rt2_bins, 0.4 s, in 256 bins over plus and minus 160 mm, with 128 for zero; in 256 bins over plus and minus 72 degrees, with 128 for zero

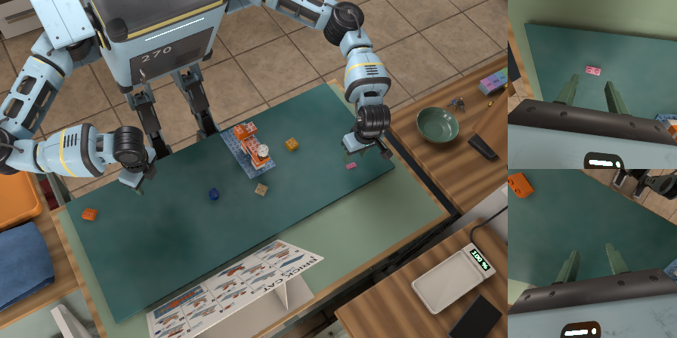R 396 -244 923, -1 1 -100, -60 80 1, 49. L 601 357 870, 0 0 -100, -13 -99 0, 49. Base. Camera 981 -294 2019, -38 27 -88, 51 86 4

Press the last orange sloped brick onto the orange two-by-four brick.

0 113 64 115 128 128 66 142 128 128 128 128 128 128 142 128 128 128
